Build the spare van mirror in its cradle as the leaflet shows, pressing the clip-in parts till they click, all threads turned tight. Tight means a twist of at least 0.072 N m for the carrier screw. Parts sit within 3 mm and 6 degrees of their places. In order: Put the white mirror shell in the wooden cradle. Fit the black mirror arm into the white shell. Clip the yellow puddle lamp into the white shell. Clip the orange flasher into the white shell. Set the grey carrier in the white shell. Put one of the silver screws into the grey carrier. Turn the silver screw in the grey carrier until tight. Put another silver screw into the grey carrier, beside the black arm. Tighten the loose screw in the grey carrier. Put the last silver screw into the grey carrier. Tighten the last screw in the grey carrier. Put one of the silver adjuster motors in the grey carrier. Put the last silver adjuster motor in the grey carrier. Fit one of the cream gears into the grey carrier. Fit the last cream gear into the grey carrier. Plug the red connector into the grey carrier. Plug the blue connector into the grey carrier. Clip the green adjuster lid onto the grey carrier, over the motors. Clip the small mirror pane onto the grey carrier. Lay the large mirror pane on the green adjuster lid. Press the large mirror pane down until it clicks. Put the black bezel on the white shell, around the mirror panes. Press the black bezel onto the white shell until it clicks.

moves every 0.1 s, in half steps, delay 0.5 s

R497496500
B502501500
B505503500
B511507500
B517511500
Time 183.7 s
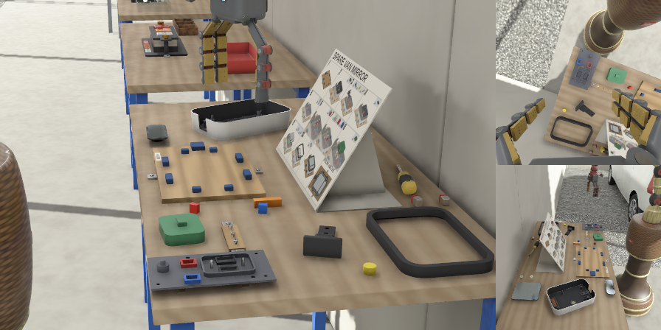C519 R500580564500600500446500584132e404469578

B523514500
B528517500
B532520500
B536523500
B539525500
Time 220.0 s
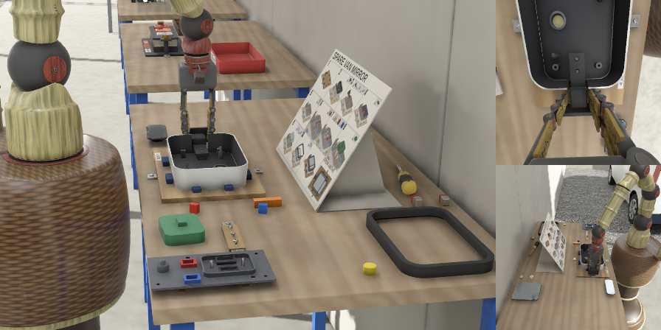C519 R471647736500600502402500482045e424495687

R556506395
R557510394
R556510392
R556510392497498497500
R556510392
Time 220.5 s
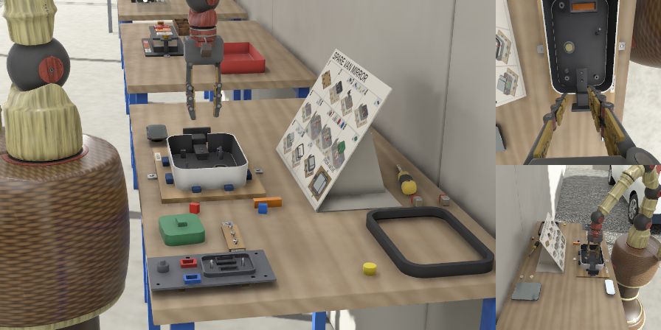C519 R478631722499600503402500482042e419489675

R556510392
R556510392
R554510394496500499500
R554510394
R556510395
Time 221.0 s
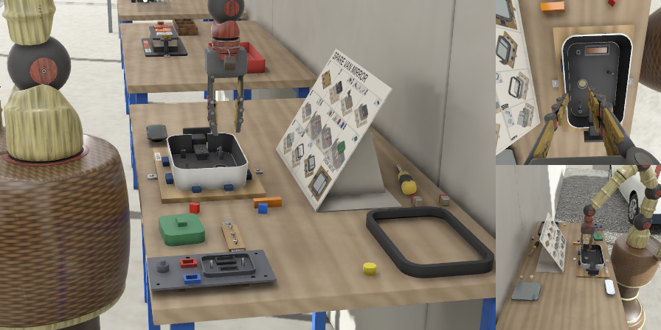C519 R493634696500600503402500481042e425490668

R556510395
R554512394
R554510394497498500500
R554510394
R556510395
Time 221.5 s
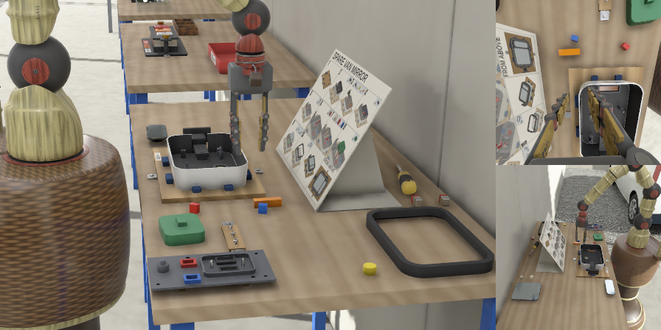C519 R508637667499600502402500481042e435493660

R553510395497500497500
R553510395
R555510397
R555510397
R555510397497498497500
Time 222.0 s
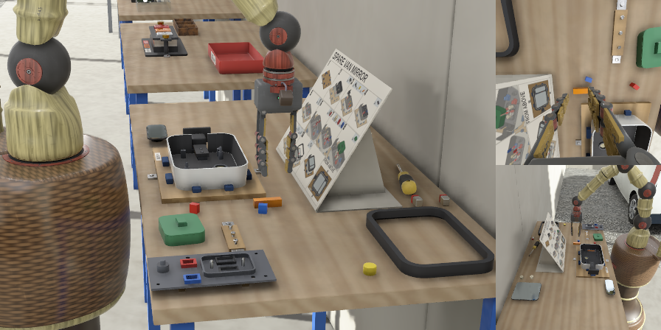C519 R521639643499600502402499480042e447499650

R553510395
R553508395
R553508395
R555510397
R553510398
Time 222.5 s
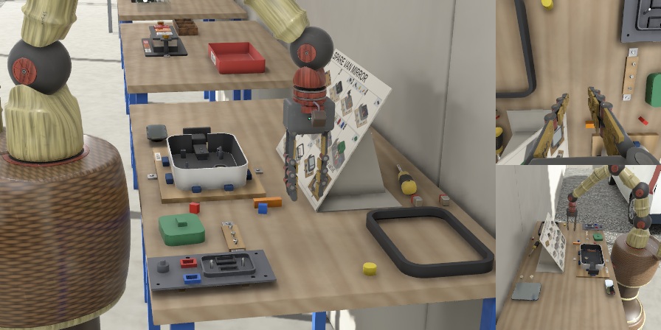C519 R535642616499600502402500480042e459508637

R551508401496498499500
R542508417
R532508438
R518512460
R508514478
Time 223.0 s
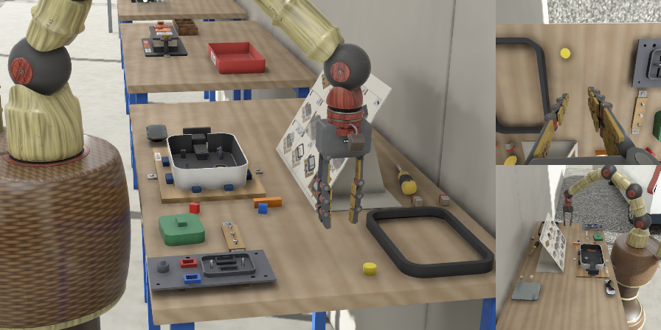C519 R549645590500600501402500479042e470521624

R501514493
R500508500
hold
hold
hold
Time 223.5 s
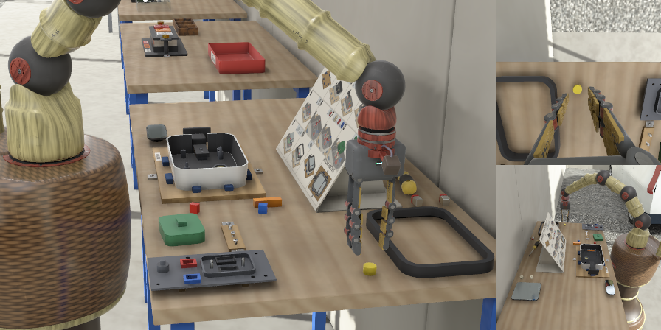C519 R558649572499600500402499478042e476531616

hold
hold
R496496502
R493496505
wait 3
R497510500
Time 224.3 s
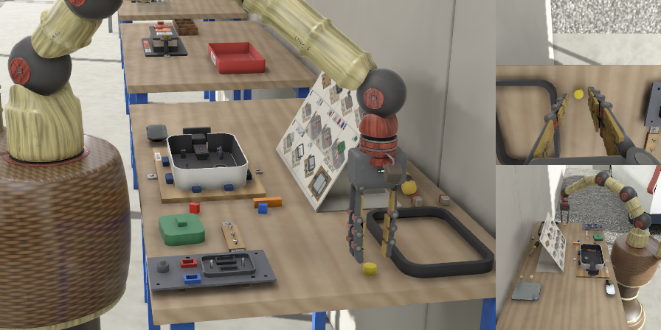C519 R559651572500600499402500478042e476532616

R496522502503500500500
R496530502
R497526500
R496514502
R496504502
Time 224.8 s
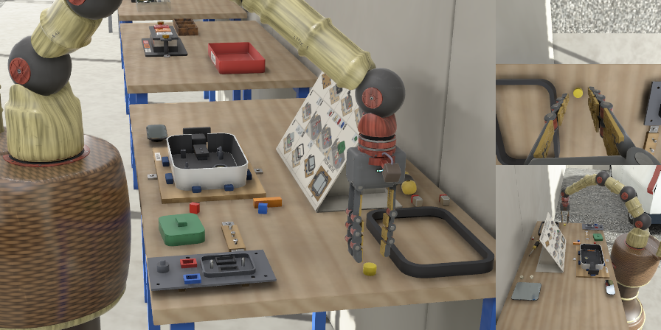C519 R558651573500600499402500478042e476532616

hold
R497496500500500500470
hold
hold
hold
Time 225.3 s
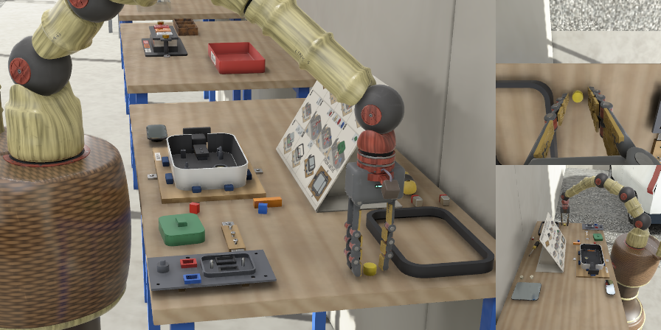C519 R558657573500600501402500478042e477535615

hold
hold
hold
hold
hold
hold
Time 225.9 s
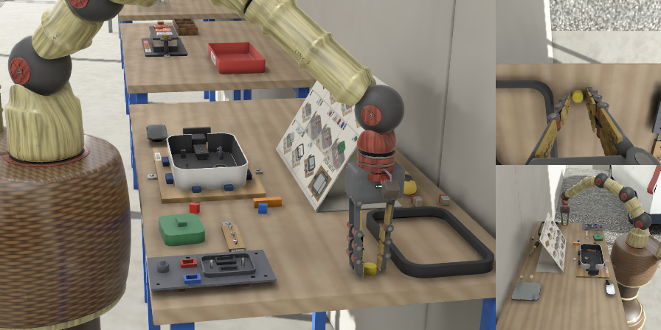C519 R558657573500600501402500478023e477535615

hold
hold
R499482502
R497464503
R495434506
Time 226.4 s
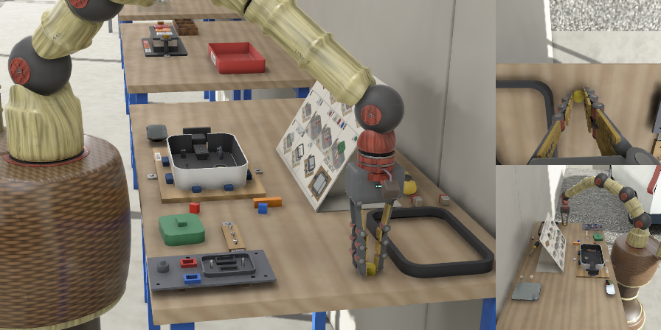C519 R558657573500600501402500478022e477535615

R488414514
R476410537
R461426564
R448456588
R443478596500502500500
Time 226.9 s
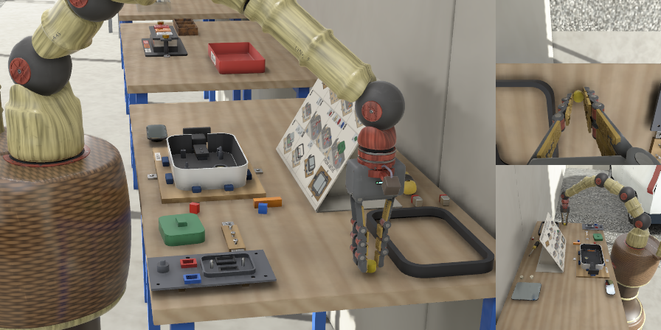C519 R558653573500600501402500478022e476531616

R440494601
R441496600
R441496600
R440496601
R440496601502502501500
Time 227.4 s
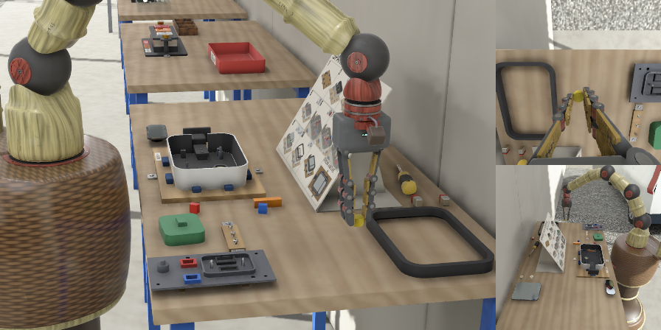C519 R550637587501600500402501478022e465514627

R440496601
R441496600
R441496600
R441496600
R441496600500502503500
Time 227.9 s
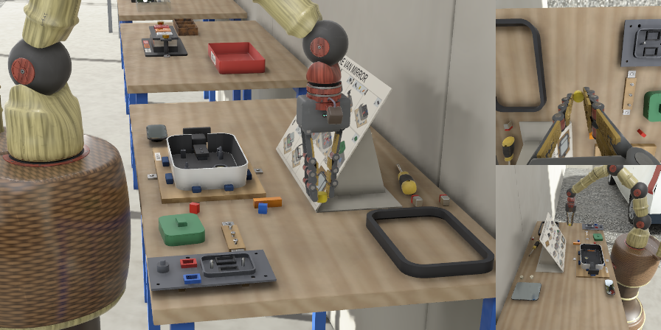C519 R536637613501600500402501479022e454503640

R441496600
R441496600
R440498601
R440498601
R441496600
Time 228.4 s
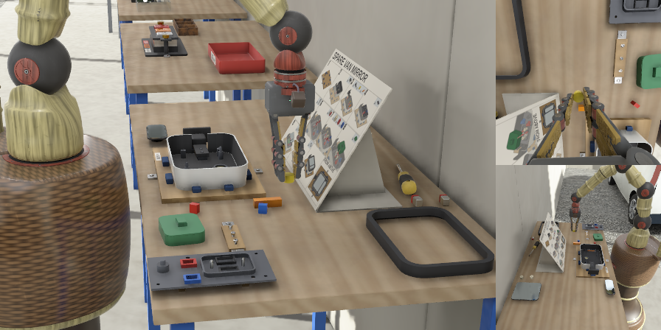C519 R521637639500600499402500480022e443497652

R442496601
R442496601503502500500
R442496601
R442496598502502501500
R446498593
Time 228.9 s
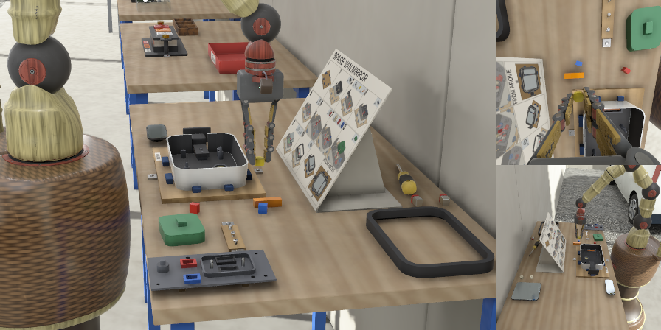C519 R506637664500600499402499481022e432492661

R455506577
R467514556
R482518530
R492520512
R499516502
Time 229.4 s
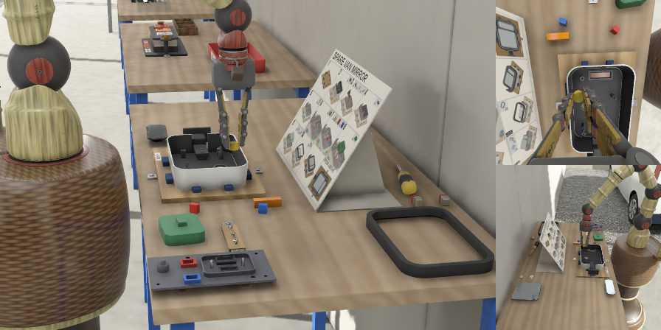C519 R492636690500600498402500482022e424490669

R498510499
R500502497
hold
R498498499
hold
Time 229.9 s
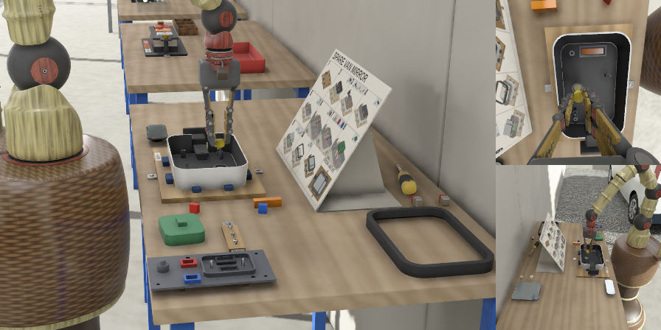C519 R486641700499600499402499482022e425492672

hold
hold
R501498496
hold
R501498496
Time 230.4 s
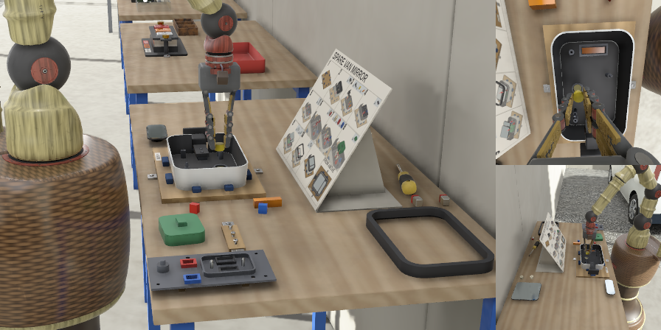C519 R486642700500600499402499482022e426492673

hold
hold
hold
hold
hold
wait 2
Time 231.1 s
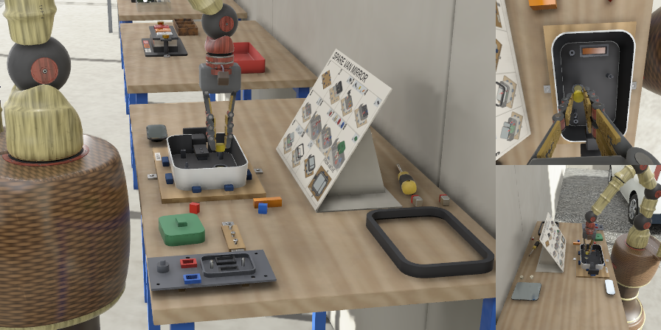C519 R486642700500600499402499482022e426492673

hold
R500510497
R501522496498500499500
R501536496
R501540498
R498536499
R498524499
R498512499
R497506497
R498502499
hold
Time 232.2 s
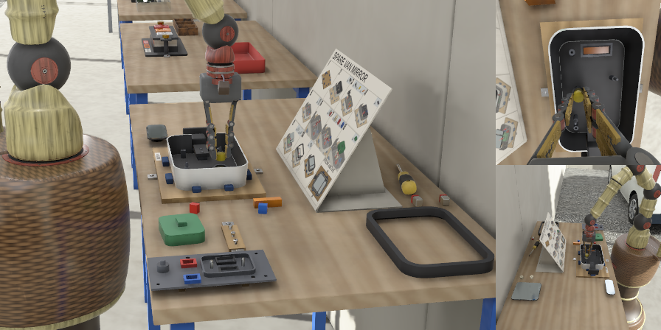C519 R487651700500600498402499482022e432496676

hold
R498504499
R497508497
R497512497
R497514497
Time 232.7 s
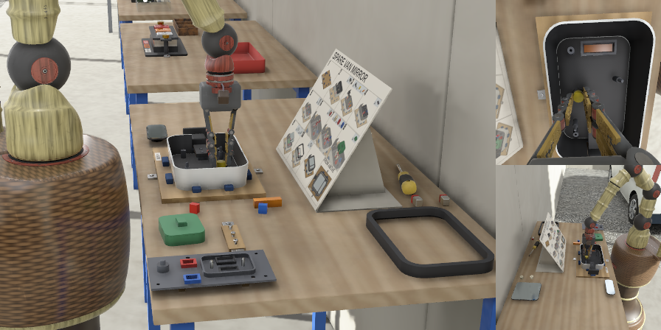C519 R487653700500600498402500482022e433497676

hold
hold
R498508499
R498502499
hold
hold
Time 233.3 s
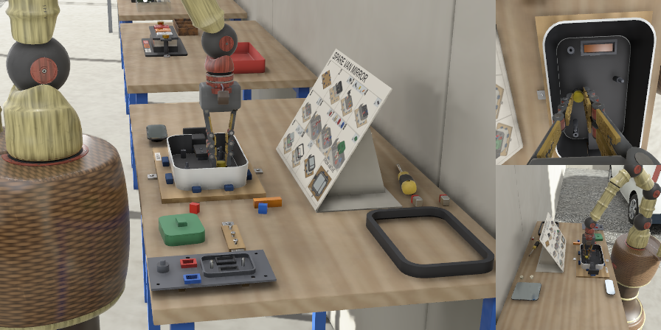C519 R487653700500600499402500482022e434497676

R497502497500500500510
R497502497500500500508
hold
hold
hold
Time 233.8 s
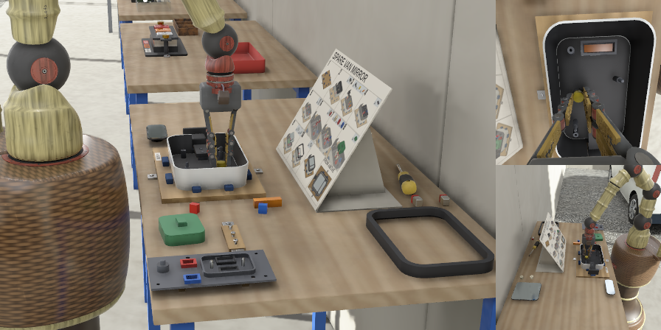C519 R487653700500600498402500482022e434497676

hold
hold
hold
R500484497
R500468497
R503440497
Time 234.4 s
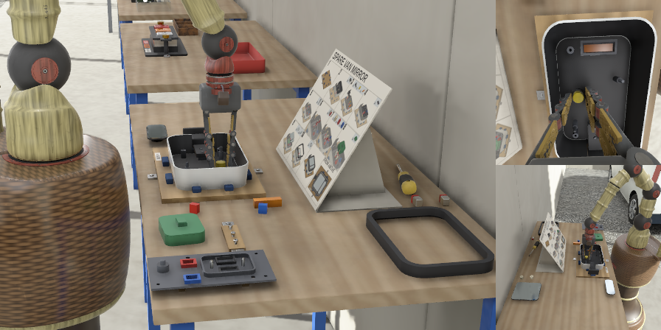C519 R487654700500600498402500482030e434497676

R502420491500500500540
R516416469500500500540
R528432443502500501540
R543468419502498501540
R554496407500498500540
R553516401499498502539
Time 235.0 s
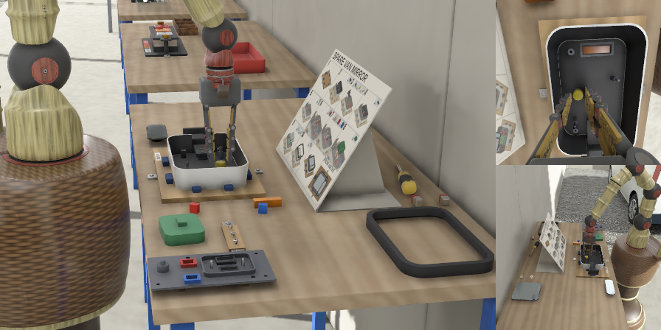C519 R487646699500600499402500482030e427493673

R553518401
R549520400
R549520400
R548522404498498499500
R546528413
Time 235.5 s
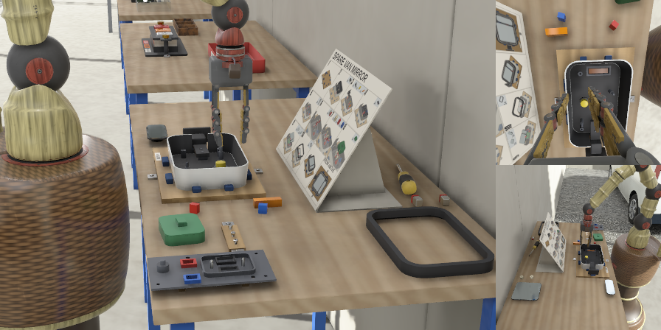C519 R496636683500600500402500481052e428491665

R535534435
R520540459
R507534482
R500526494
R497516500
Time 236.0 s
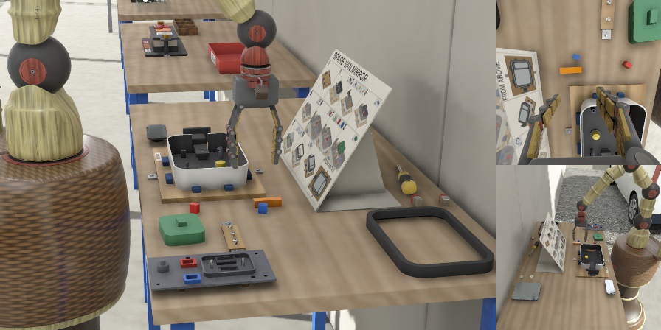C519 R509642658499600501402499480078e440496657

R497510500
hold
hold
hold
hold
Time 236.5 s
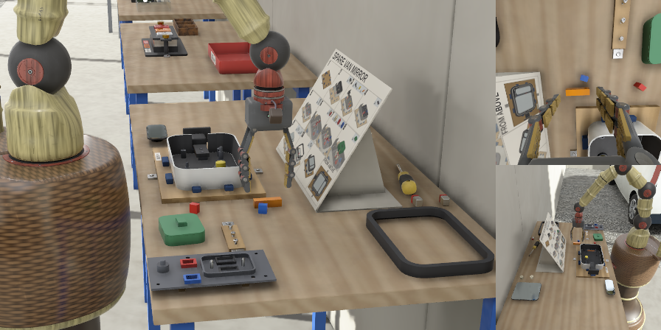C519 R513650650499600500402499480078e447501655

hold
R496498502
R495496503
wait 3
R499508502501500498500
R499518502
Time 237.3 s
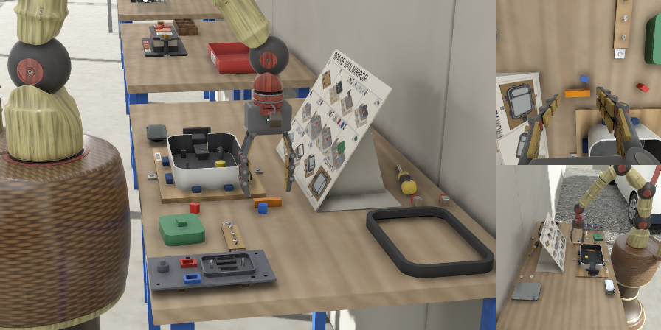C519 R513652651500600500402500480078e447501655

R499524502
R499522502
R499512502501500498500
R499502502
hold
R497496500500500500471
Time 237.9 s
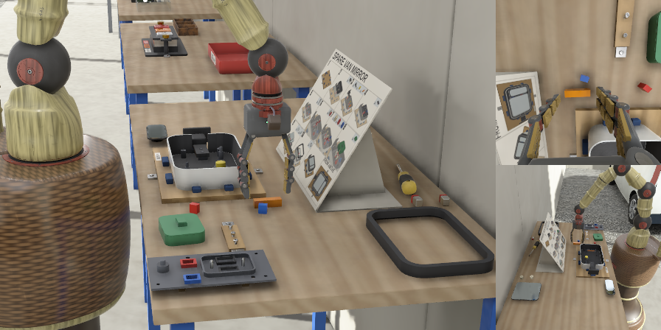C519 R513655651500600500402500480078e449503655

hold
hold
hold
hold
hold
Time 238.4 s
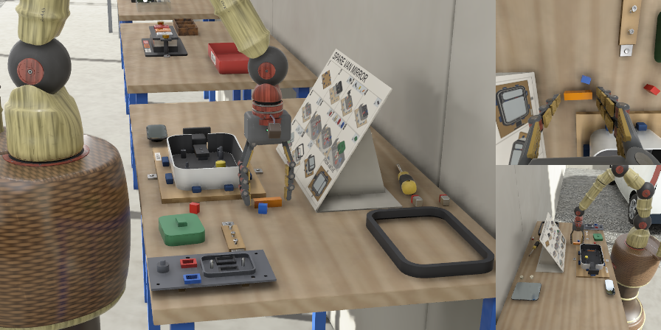C519 R514657651501600501402501480078e450504654

hold
hold
hold
hold
hold
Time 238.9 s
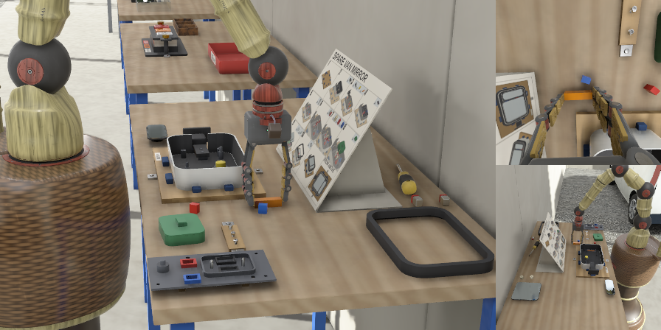C519 R514657651500600501402501480059e451504654

hold
R497484500
R496464502
R492434503
R484412510
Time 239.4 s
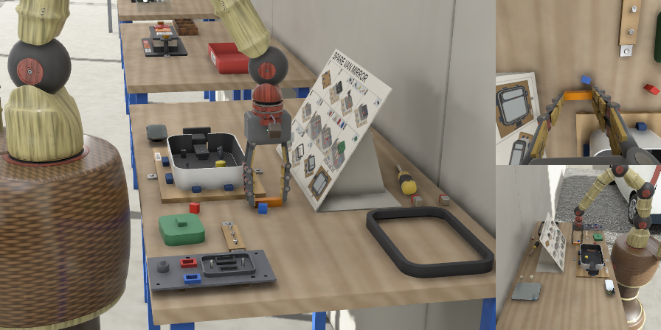C519 R514657651500600501402501480059e451504654

R462410526
R437424543499500502500
R414452558499502502500
R404476565499502502500
R401492566
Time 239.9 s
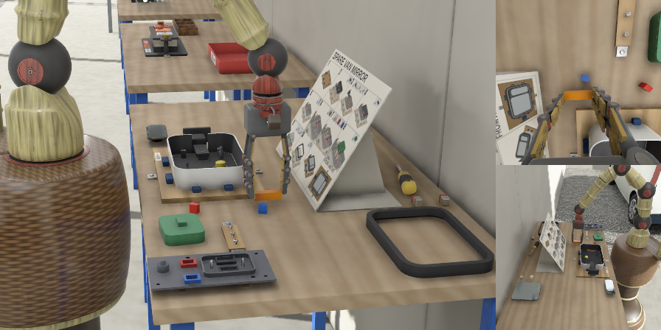C519 R512646652501600501402501480058e442498655

R407498562500502503500
R424510551500502503500
R446522535
R472528518
R486526507
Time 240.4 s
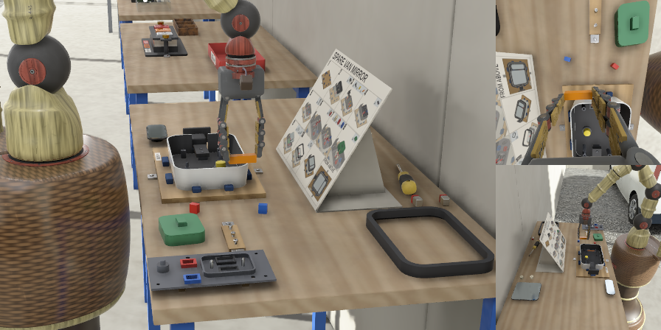C519 R495635664501600499402501481058e421489660

R494520500
R498510499
R498502499
hold
hold
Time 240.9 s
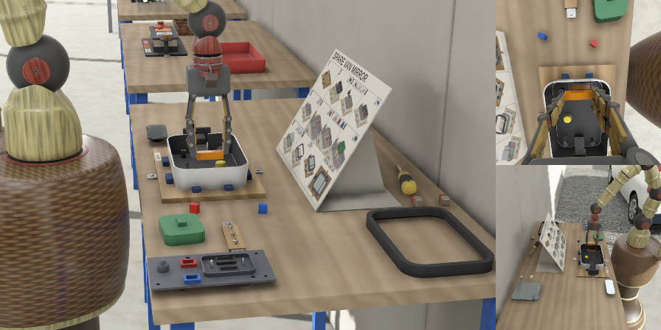C519 R481640674500600499402500482058e417489662

hold
hold
R500498497
hold
hold
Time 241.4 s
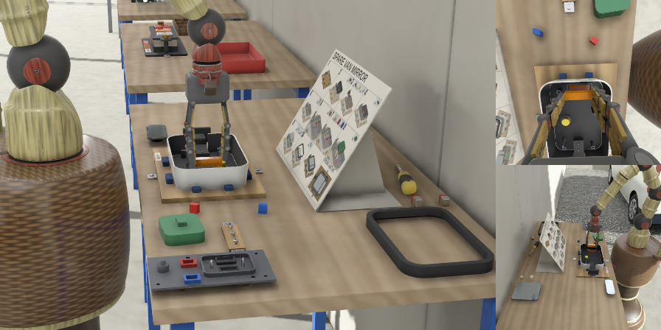C519 R481642674500600499402500482058e418490663

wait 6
R495502496498500499500
R491508495
R491522495498502499500
R494534498
R498538499
R500532500
R498522499
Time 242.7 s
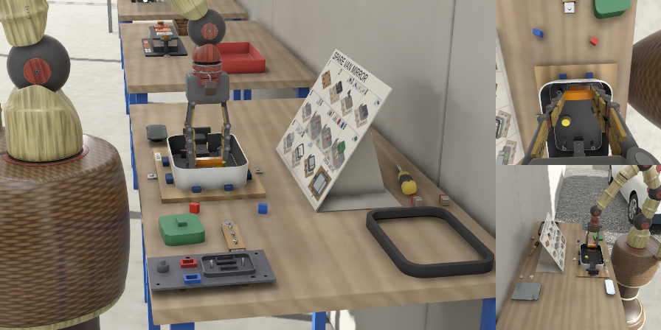C519 R480643674501600498402500482058e419490663

R497514497
R497508497
R498504499
R498502499
hold
